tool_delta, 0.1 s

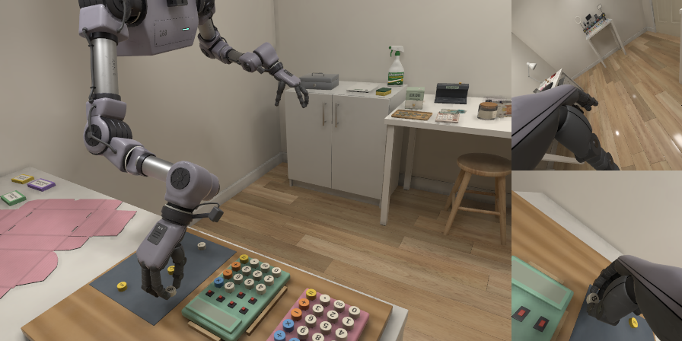R -216 514 572, 0 100 0, -63 0 -78, 14, tips 15 32 124, 22 61 125, 5 60 124, -11 40 59, -27 38 55. L 112 386 1453, 0 100 0, -92 0 40, 96, tips 15 12 123, 26 -105 124, 5 -106 125, -16 -106 122, -40 -102 103. Base. Camera 588, -3 42 91, 100 8 0

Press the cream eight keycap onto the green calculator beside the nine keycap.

R523481498500500482486t502510497i499492497m500497499r500501498l500501498 L500500500 B500500500
